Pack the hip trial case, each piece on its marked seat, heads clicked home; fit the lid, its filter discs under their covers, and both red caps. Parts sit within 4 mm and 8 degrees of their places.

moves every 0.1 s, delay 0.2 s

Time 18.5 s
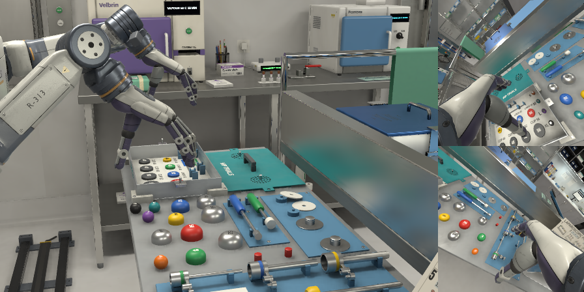C517 R470570472500600500598500522096t515488623i521606624m504606625r487607622l472604602e397567419 L468568585500600500403500478096t515512623i521394624m504394625r487393622l472396602e415535657

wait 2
Ri501500500r500489501l500498501
Ri502500500m501500500r500458494l502476507
Rm502500500r502436467l506446496
Rm502500500r503447447l507438468
Ri501500500r502475452l504460454
Rl502487464
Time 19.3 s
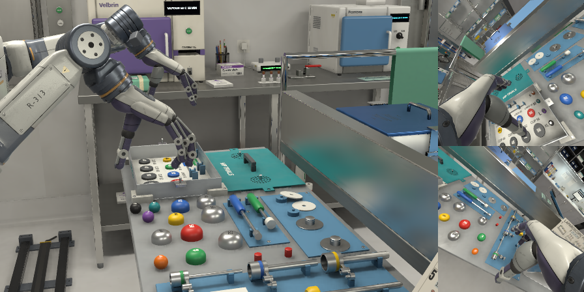C517 R470570472500600500598500522096t515488623i523605624m505606625r488565615l474579609e397567419 L468568585500600500403500478096t515512623i521394624m504394625r487393622l472396602e415535657

hold
Rt500501500i500499500m500499500r500500498l501500494
Rt500512501i500485501m500488500
R500498500
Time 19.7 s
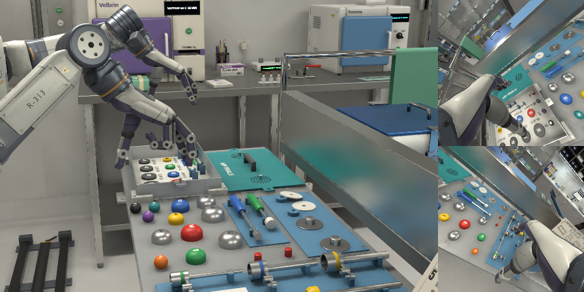C517 R470570472500600500598500522096t515488623i524605624m506606625r490540567l478539564e397567419 L468568585500600500403500478096t515512623i521394624m504394625r487393622l472396602e415535657

Rt500515501i500487500m500488500
Rt500513500i500489500m500488500
Rt500514500i500488500m500488500
Rt500513500i500488500m500488500
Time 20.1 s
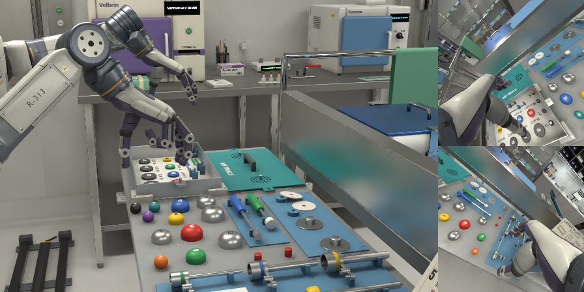C517 R470569472500600500598500522077t515500624i524591625m506595625r490540567l479539560e397567419 L468568585500600500403500478096t515512623i521394624m504394625r487393622l472396602e415535657

Rt500512500i500488500m500488500
R500499500t500510500i500489500m500488500 L500499500
R500495500t500509500i500495500m500488500e500495500 L500495500e500495500
R500487500t500502500i500496500m500495500e500487500 L500487500e500487500
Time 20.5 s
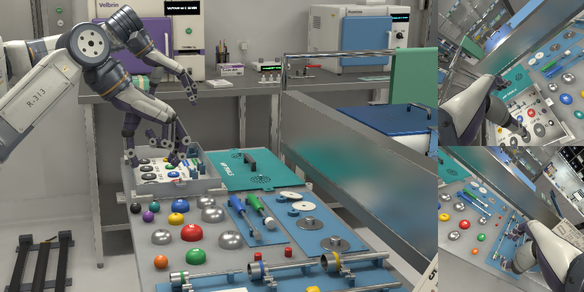C517 R470569472500600500598500522047t515516624i524576625m506580625r490540567l479539560e397567419 L468568585500600500403500478096t515512623i521394624m504394625r487393622l472396602e415535657

R500479500t500502500i500498500m500496500e500479500 L500479500e500480500
R499474500r500500499e500474499 L499474500e500476500
R500473500t501512498i499494499m500493498r500501498l500501498e501473499 L500473500e500475499
R500477500t500503500i500499500m500499500r500500499l500500499e500477499 L500477500e500478500
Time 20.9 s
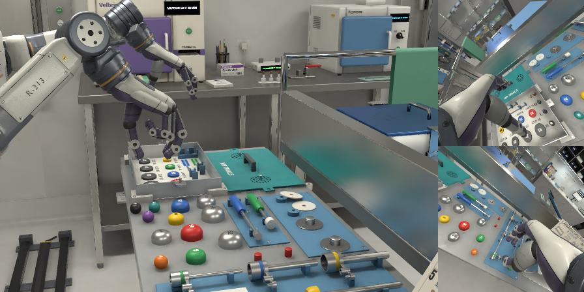C517 R470565472500600500598500522032t515523624i524570625m506570625r490540567l479539560e397562419 L468564585500600500403500478096t515512623i521394624m504394625r487393622l472396602e415530657

R500480500t501510498i500495499m500495499r500500499l500500499e500480500 L501480500e500480500
R500480500t499496501i501503501m500503501r500500501l500500501e500480500 L500480500e500480500
R500481500i500502500e500481500 L500480500e500480500
R500481500e500481500 L500480500e500481500
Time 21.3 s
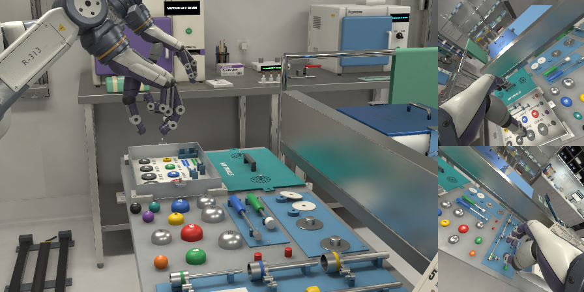C517 R470554472500600500598500522022t515529624i523566625m506566625r490540565l478539559e397551418 L468553585500600500403500478096t515512623i521394624m504394625r487393622l472396602e415520657

R500482500i500501500e500482500 L500482500e500482500
R500486500t500499500l501500500e500487501 L500487500e500484501
Re499494502 L500494500e500490501
hold
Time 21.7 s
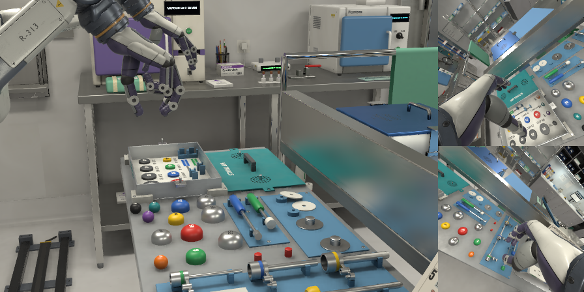C517 R470545472500600500598500522027t515526624i523568625m506568625r490540566l478539560e398543418 L468545585500600500403500478096t515512623i521394624m504394625r487393622l472396602e415512657

hold
hold
hold
B500501501
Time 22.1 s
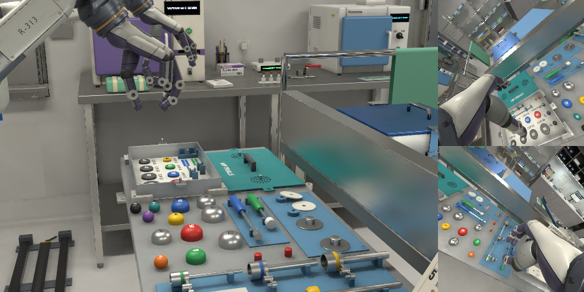C517 R470544472500600500598500522028t515525624i524568625m506568625r490540566l479539560e397542419 L468543585500600500403500478096t515512623i521394624m504394625r487393622l472396602e416510657

B500507510
B500518527
B500530545
B501539556
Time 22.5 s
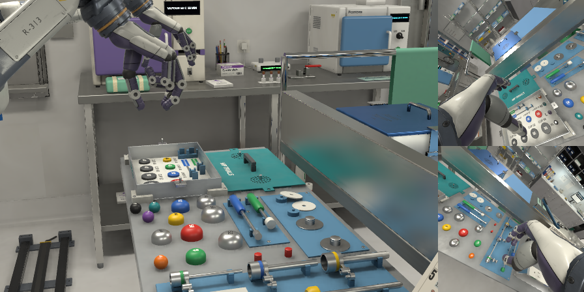C517 R471544476500600501597500524028t515525624i524568625m506568625r490540566l479539560e398542420 L467543588500600500403500476096t515512623i521394624m504394625r487393622l472396602e414510659

B503542560
B505539557
B506531546
B504519529
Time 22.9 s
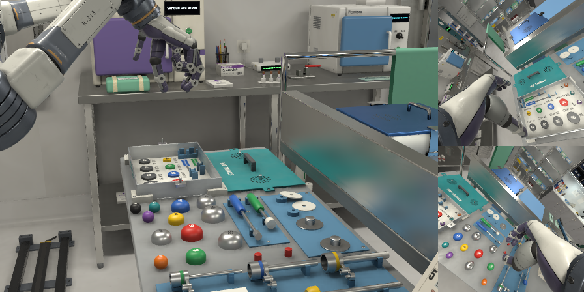C517 R478544517500600500592500540028t515525624i524568625m506568625r490540566l479539560e414542445 L454543627500600500409500460096t515512623i521394624m504394625r487393622l472396602e393510684

B501506511
R501501494
hold
hold
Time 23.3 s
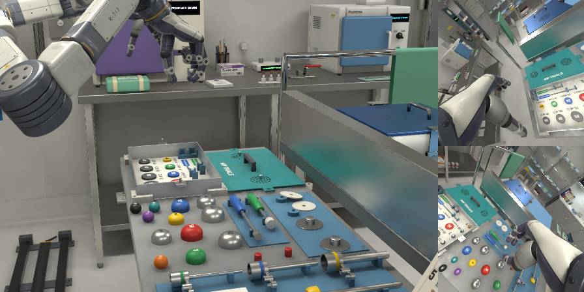C517 R480544535500600500588500547028t515525624i524568625m506568625r490540566l479539560e424541463 L448543643500600499412500453096t515512623i521394624m504394625r487393622l472396602e379510698

hold
hold
hold
hold
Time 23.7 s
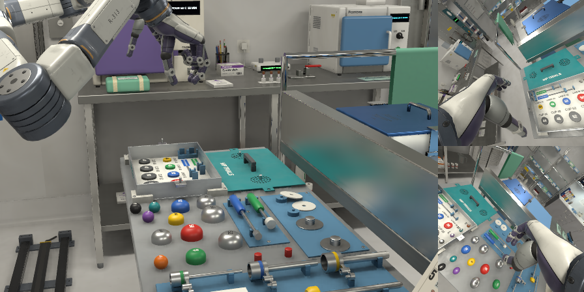C517 R480544533500600500589500546028t515525624i524568625m506568625r490540566l479539560e423542462 L449543641500600500412500453096t515512623i521394624m504394625r487393622l472396602e379510697

R503501499
R514500504500502499500
R525499510500503499500
R529500510501505499500
